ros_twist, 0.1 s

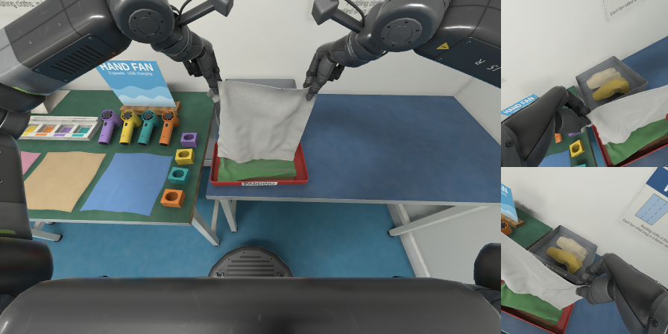R 473 -146 1114, 1 21 -98, 100 0 1, 0, tips 16 36 126, 24 48 125, 7 49 127, -10 43 56, -22 42 51. L 480 86 1119, 0 -21 -98, -100 0 0, 0, tips 15 -44 125, 25 -48 125, 6 -49 125, -10 -43 56, -22 -42 51. Base. Head 0 55. Camera 81 0 1378, 54 0 -84, 0 -100 0

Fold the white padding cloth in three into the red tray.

right_twist: {linear: {x: -0.075, y: -0.003, z: 0.003}, angular: {x: 0.00, y: 0.00, z: 0.00}}
right_gripper: {position: 0.000}
right_thumb: {thumb_x: 0.000, thumb_y: 0.000, thumb_z: 0.000}
right_index: {index_x: 0.000, index_y: 0.000, index_z: 0.000}
right_middle: {middle_x: 0.000, middle_y: 0.000, middle_z: 0.000}
right_ring: {ring_x: 0.000, ring_y: 0.000, ring_z: 0.000}
right_little: {little_x: 0.000, little_y: 0.000, little_z: 0.000}
left_twist: {linear: {x: -0.080, y: 0.001, z: 0.008}, angular: {x: 0.00, y: 0.00, z: 0.00}}
left_gripper: {position: 0.000}
left_thumb: {thumb_x: 0.000, thumb_y: 0.000, thumb_z: 0.000}
left_index: {index_x: 0.000, index_y: 0.000, index_z: 0.000}
left_middle: {middle_x: 0.000, middle_y: 0.000, middle_z: 0.000}
left_ring: {ring_x: 0.000, ring_y: 0.000, ring_z: 0.000}
left_little: {little_x: 0.000, little_y: 0.000, little_z: 0.000}
cmd_vel: {linear: {x: 0.000, y: 0.000}, angular: {z: 0.00}}
head: {pan: 0.00, tilt: 0.00}
